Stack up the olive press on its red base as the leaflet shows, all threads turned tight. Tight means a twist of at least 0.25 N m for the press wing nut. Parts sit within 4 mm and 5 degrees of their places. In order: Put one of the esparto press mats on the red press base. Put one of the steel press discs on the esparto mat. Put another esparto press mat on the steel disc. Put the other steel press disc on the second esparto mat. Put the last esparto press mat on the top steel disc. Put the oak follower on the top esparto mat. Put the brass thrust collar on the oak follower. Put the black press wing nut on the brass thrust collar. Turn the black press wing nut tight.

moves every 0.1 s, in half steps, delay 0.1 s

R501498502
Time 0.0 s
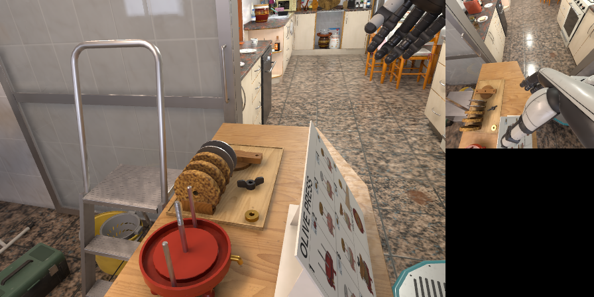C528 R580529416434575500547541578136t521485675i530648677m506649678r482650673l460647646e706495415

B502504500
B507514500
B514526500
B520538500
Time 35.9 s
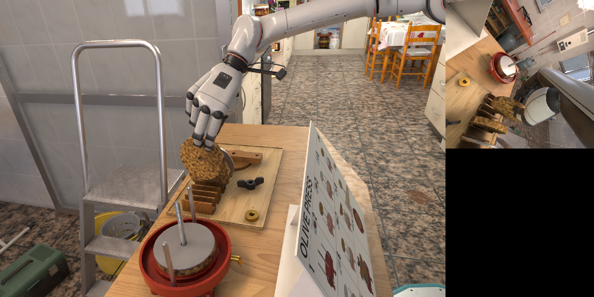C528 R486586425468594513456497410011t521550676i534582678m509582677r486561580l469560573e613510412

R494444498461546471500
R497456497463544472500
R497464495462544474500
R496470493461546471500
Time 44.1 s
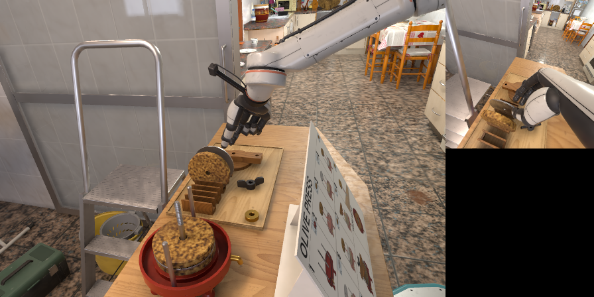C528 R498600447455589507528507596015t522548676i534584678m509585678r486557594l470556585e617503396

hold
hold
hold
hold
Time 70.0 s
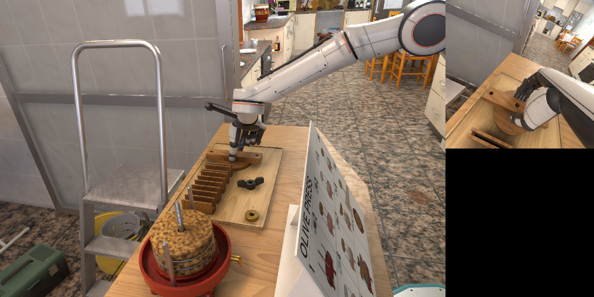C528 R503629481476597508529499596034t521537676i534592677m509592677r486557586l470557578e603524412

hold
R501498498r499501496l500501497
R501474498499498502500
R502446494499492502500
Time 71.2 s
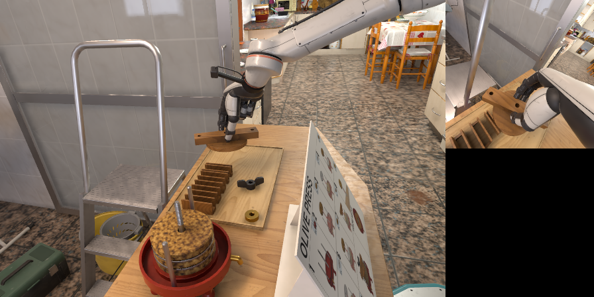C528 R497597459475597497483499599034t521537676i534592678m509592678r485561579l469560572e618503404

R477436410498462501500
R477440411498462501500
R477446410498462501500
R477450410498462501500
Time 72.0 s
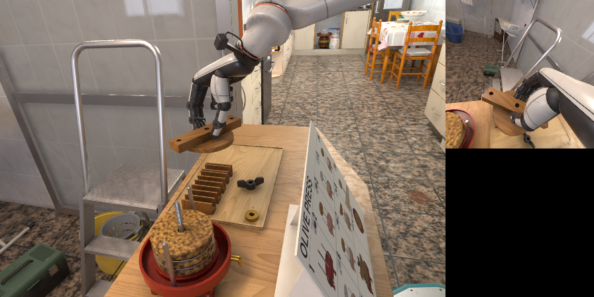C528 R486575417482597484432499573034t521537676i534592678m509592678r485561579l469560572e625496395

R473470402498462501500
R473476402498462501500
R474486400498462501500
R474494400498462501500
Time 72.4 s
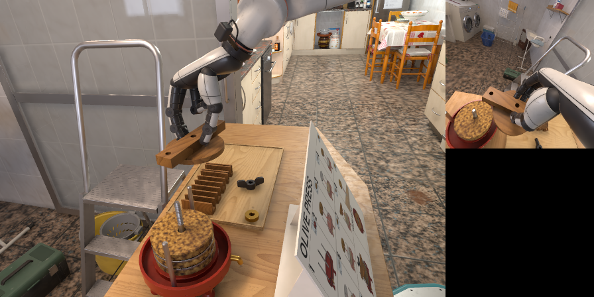C528 R480570395488597479414500550034t521537676i534592678m509592678r485561579l469560572e623497391

R472508400498462501500
R473522404496464501500
R479536418496470501500
R483538438497476503500
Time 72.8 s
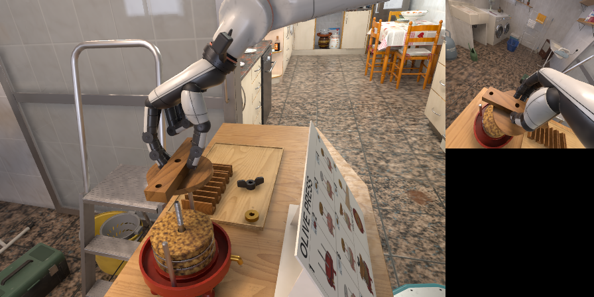C528 R474573373495597476403501525034t521537676i534592678m509592678r485561579l469560572e615504387

R491524466
R499508489496496501500
hold
hold
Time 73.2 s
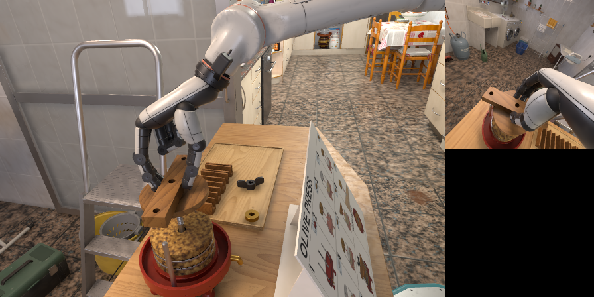C528 R472578367496597475401500516034t521537676i534592678m509592678r485561579l469560572e611507386

hold
hold
R503510505499502502500
R503522509
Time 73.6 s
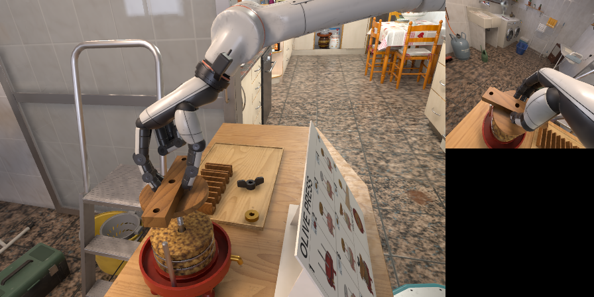C528 R472578367496597474401500516034t521537676i534592678m509592678r485561579l469560572e611508386

R504528507500502500500
R503528503
R502528501
R504528501
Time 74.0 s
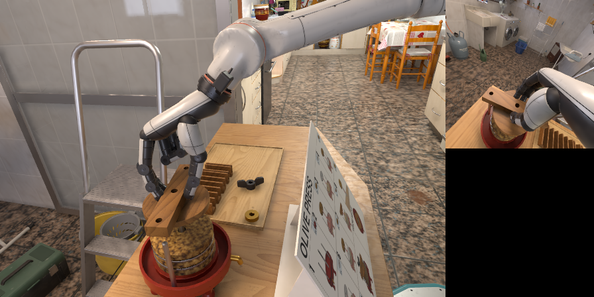C528 R472585368496597474402500517034t521537676i534592678m509592678r485561579l469560572e611508386

R503528503
R504528501
R504532501
R502536501
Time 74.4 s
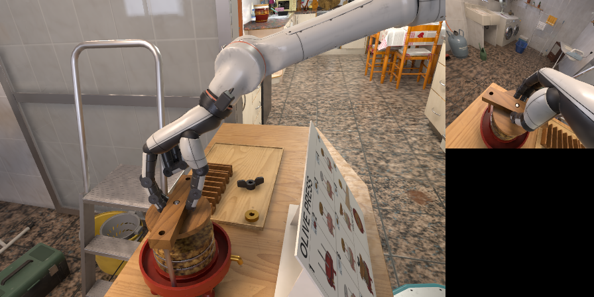C528 R472593368496597474402500517034t521537676i534592678m509592678r485561579l469560572e610509386

R502536501
R504532501
R503516503
hold
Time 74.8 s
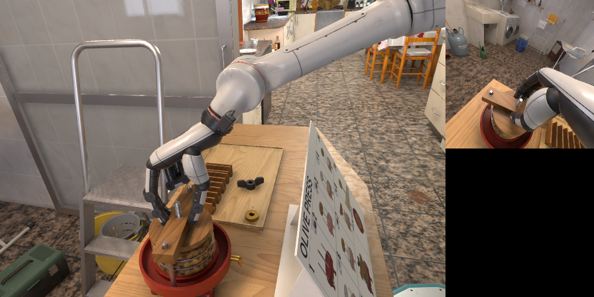C528 R472601368496597474401500517034t521536677i534591678m509591678r485561579l469560572e608511386

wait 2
Rt502516496i499492498m499491497
Rt500501500i500500501m500499500
Rt500499500i500501500m500501500
R504494501t500499500i500502500m500502500
Rt500499499i500502499m500502499
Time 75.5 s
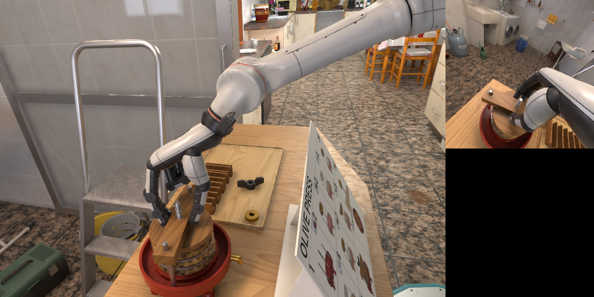C528 R472601368495597475402500517037t521534677i534592679m509593679r485561579l469560572e608511386

R502490501t500498500i500503500m500502500
R502474501t500493500i500509500m500509500r500498505l501497503
R504456501i499510500m500510500l500498504
R504442501t500496500r501496506l501497508
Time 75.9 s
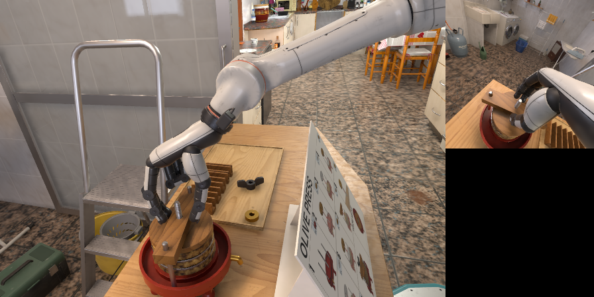C528 R472598368496597474402500517045t521531677i534597678m509597678r485560581l469559573e609510386

R504442499t500501500r500498507l501499505
R502450501r500499506
R504466501r500501505l500500502
R504484501r500500503l500500502
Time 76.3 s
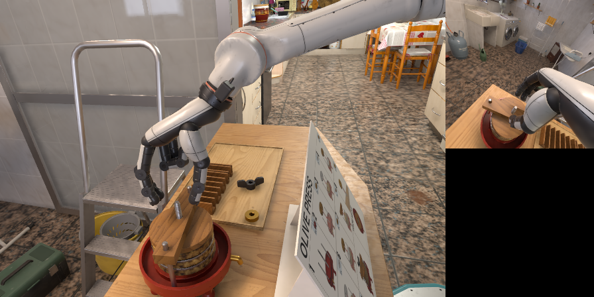C528 R472587368495597475402500518055t521528677i533604678m509604678r486557589l469556580e611508386

Rr500500503l500500502
R502498501l501500502
hold
hold
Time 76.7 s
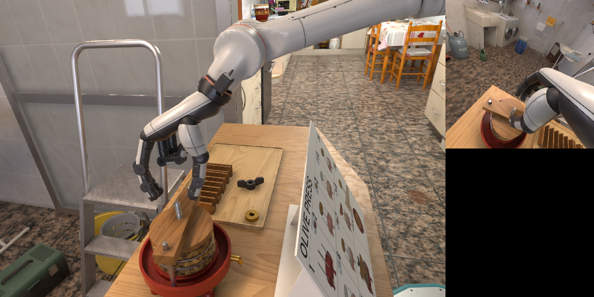C528 R472585368496597475402500517054t521529677i533604678m509604678r486557593l469556583e611508386

Rt500495501i499506502m499494497l500500501
Rt500482503i496520503m498476482
Rt500467501i494534500m498459453
Rt501465498i492530498m500468441
Rt501474496i492521496m501485452l501499500
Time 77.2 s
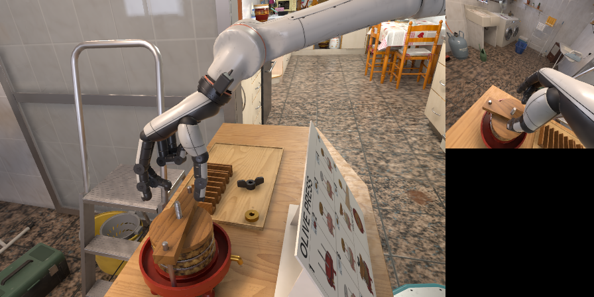C528 R472585368496597475402500517070t521510679i530626681m507576655r486557594l469556584e611508386

Ri494510497m501497480
Rt500496499i497505498m501499492
Rm501500496
R507496504500498500500t500502501i500497501m500501496
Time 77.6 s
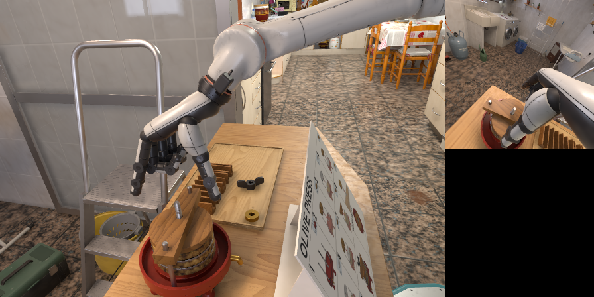C528 R472585368496597475402500517098t522485675i521647677m508561609r486557594l470555584e611508386

R528488525503494497500t500508501i500491501
R552480549508488494500t500512501i500488501
R567476562511480493500t500513501i500488500
R569482563512474489500i500489500
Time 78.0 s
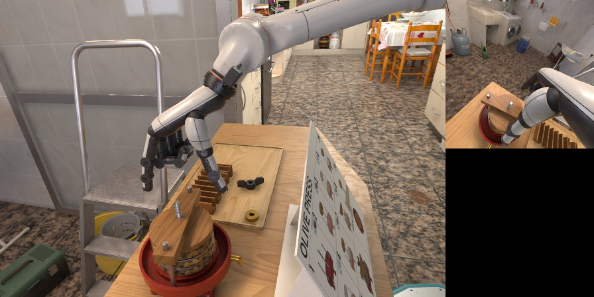C528 R478583373499597477401502513088t522491676i521637678m508562605r486557594l470555584e615504388

R560492556512470487500i500488500
R551500547512468487500i500488500
R541510537510466488500t499502498i500488500
R534516531509466490500t500508499i500488494
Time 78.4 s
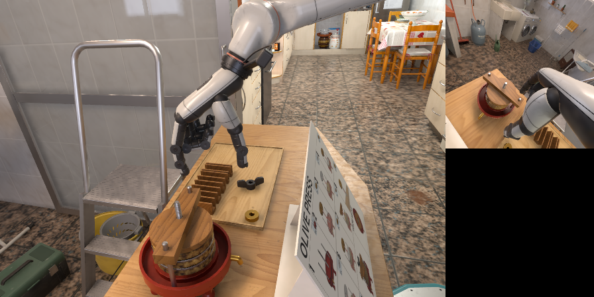C528 R491582385509599487401508492070t522501677i521622678m508562605r486557594l470555584e620500393

R530522526507466490500t500511500i500488488
R527526523505464491500t500511500i502488480
R521530521504464493500t500512500i501495489
R520534517502464494500t500511497i501497492
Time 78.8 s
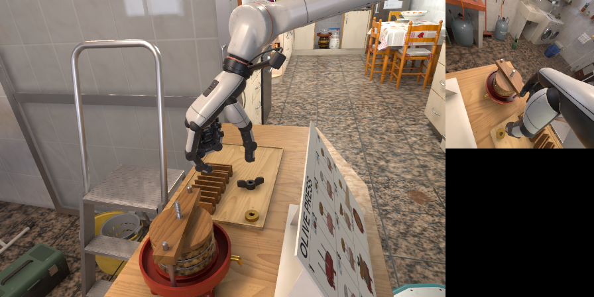C528 R498586391518598497407516467050t522511677i522604665m508562605r486557594l470555584e617502396

R517538513501464498500t500510492i500498497
R517542513498466499500t500510484
R517546512498466501500t501509482
R515548513497466503500t500503491
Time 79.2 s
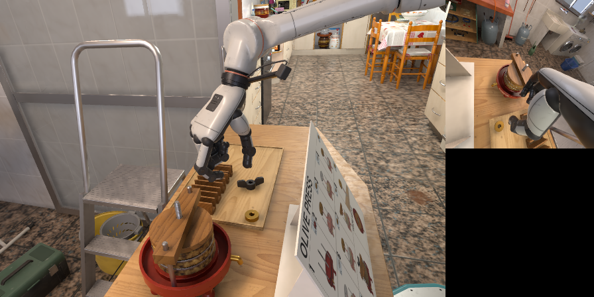C528 R501595395519598503420517443033t522526668i523600657m508562605r486557594l470555584e613507399

R517554513494464505500t501503494
R517558513494466506500t499501502i500497499r500500499
R519562514493468510500t500500499i500500499r500500501
R522568517492468512500t500501500i500499499r500501500
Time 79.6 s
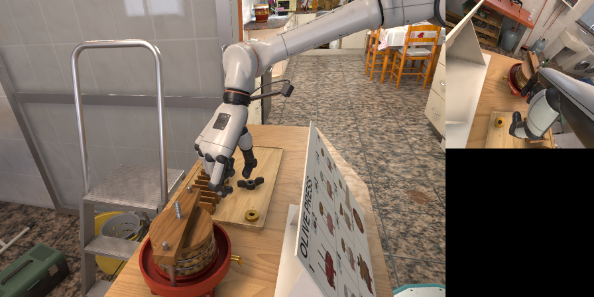C528 R504607397514599504438512423028t523532657i523599656m508562605r486557594l470555584e609512402

R525578522492470512500t501501496i500502500r500500501
R528584525492472512500i500501501
R531580528492476512500
R528564525493482510500
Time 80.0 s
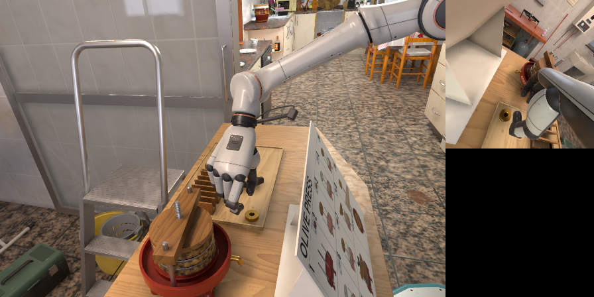C528 R508624401504600501457503410027t523533655i524600656m508562605r486557594l470555584e606517408

R518534516r500500499
hold
R502496501500500500500
hold
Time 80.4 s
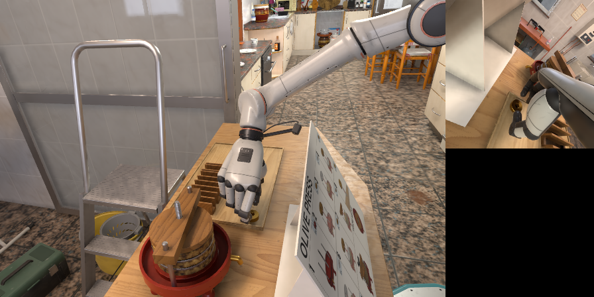C528 R512633404499600497464497407027t523533654i524600657m508562605r486557594l470555584e605520411

hold
hold
R502500501
R501504502
R501508504
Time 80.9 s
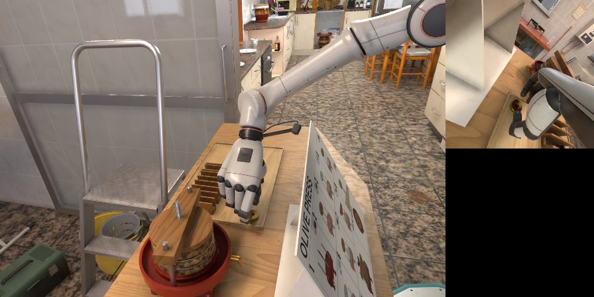C528 R512634404499600497465497407027t523533654i524600657m508562605r486557594l470555584e605520411

R501510504
R501508504
R502506507
R504506507
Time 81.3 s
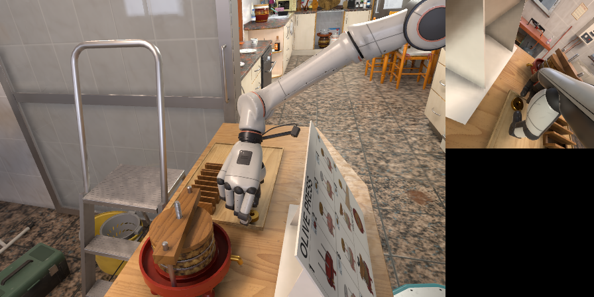C528 R511636405499600497465497407027t523533654i524600657m508562605r486557594l470555584e604521412

R506506508
R506504508
R505502510
R507502512
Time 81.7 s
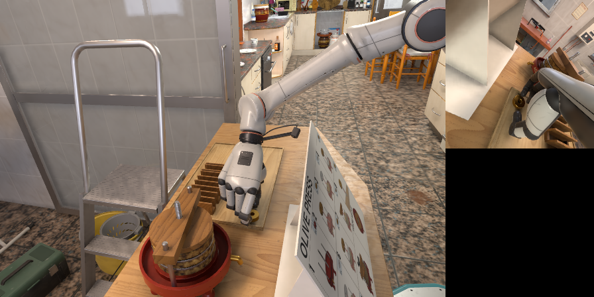C528 R512637407499600497465497407027t523533654i524600657m508562605r486557594l470555584e604522413

R507502512
R507500512
R507500511
R507500511
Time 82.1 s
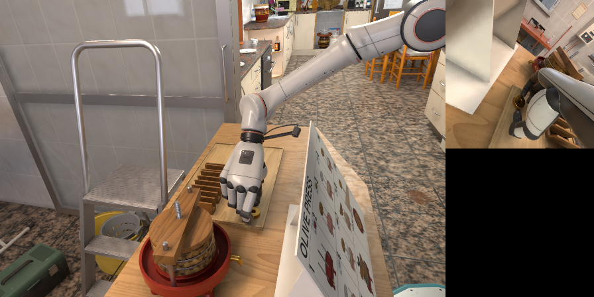C528 R513638409499600497465497407027t523533654i524601657m508562605r486557594l470555584e605522414

R505502510
R504504507
R503506503
R504508501
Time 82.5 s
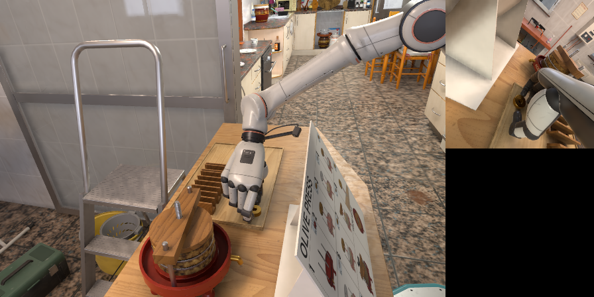C528 R513639411499600497465497407027t523533654i524600656m508562605r486557594l470555584e605523415

R502498501
Rt500500501
R502498501
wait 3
Rt501505500i500497500
R504500501t501507500i500495500
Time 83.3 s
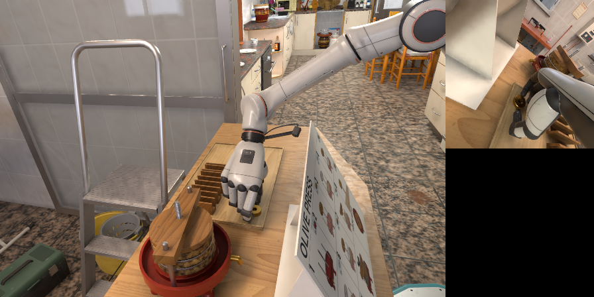C528 R513639411499600497465497407027t523533655i524601657m508562605r486557594l470555584e605523415

R504502501i500499500
Ri500501500
R502502501
Rt500501500
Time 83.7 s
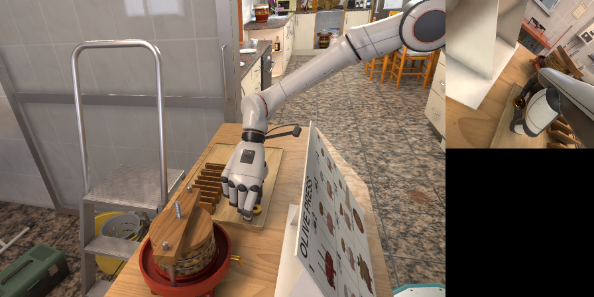C528 R514639411499600497465497407019t524540654i524598656m508562605r486557594l470555584e605523415

Rt500501500
Rt500502500
hold
R502502499t500502500
hold
Rt500499500i500498500
Rt500502499i500495499m500500496r500501496l500501497
Rt501504498i501493498r500500496l501501496
R502502501t501505498m500500495r500500496
Rt501506498i501494498m501500495r500500496l501501496
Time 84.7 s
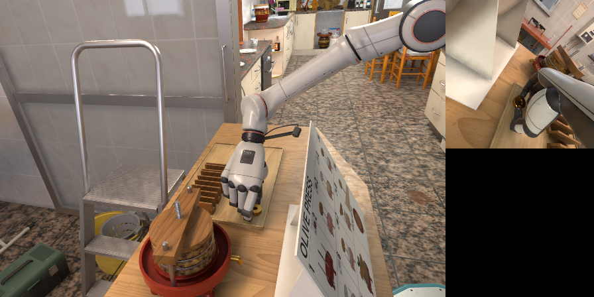C528 R514639411499600497465497407017t524541654i524596655m508562602r486557591l470556582e605523415

Ri501495499r500500496
Rm500500496r500501496l500501497
Ri501494499m500500496r499501496l500501497
R502494501
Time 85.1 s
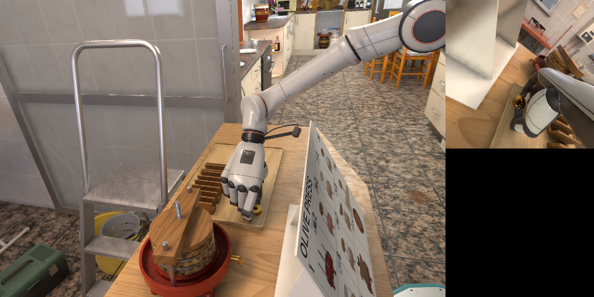C528 R513639411499600497465497407016t524542653i524596655m509562597r486557586l470557577e604523415

R502472499m500500496r500501496l500501497
R499448496
R486422483500504500500t501506499i501493498m500501497r500501497l500501498
R472412468500510500500m500502498r499502498l500501498
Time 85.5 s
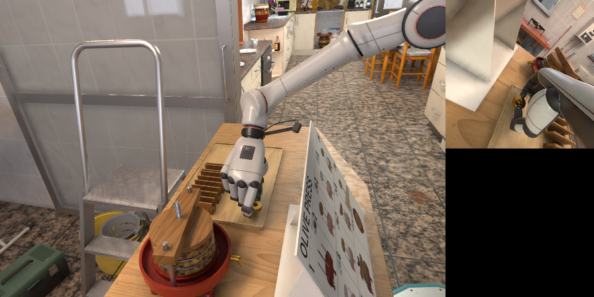C528 R513634411499600497465497407016t524542654i524596656m509562592r486558581l469558574e606520414

R461412455500514500500
R455416449500518500500
R450420445500522500500
R447424442499522502500
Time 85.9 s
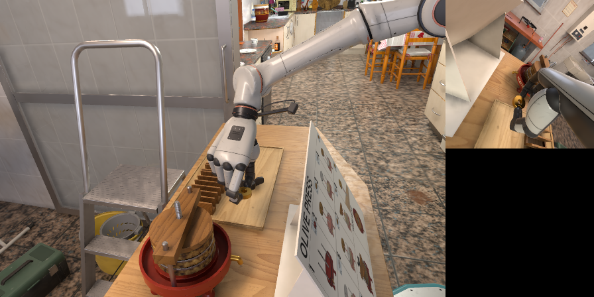C528 R505616402499600498455498411017t525541654i524595656m509564590r486560580l469560572e608515408

R445428439499522502500
R444432437499524502500
R442436436499526504500
R439440433499526504500
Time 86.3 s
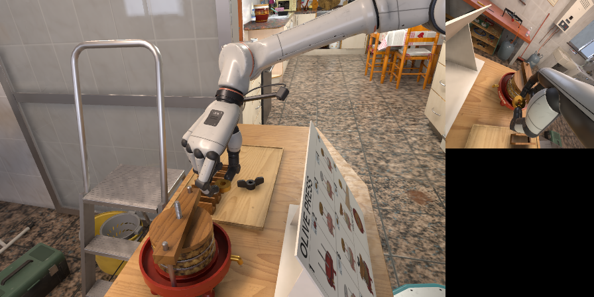C528 R492600389500600498440499420017t525541654i524595656m509564590r486560580l469560572e607513401

R437448431499526504500
R437460433499528502500
R447480442499526504500
R460498454501520504500
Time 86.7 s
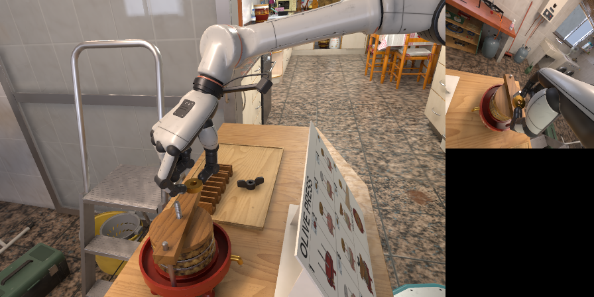C528 R478590374500600498425499434017t525541654i524595656m509564590r486560580l469560572e603518394

R478504477501512504500
R494500494
hold
hold
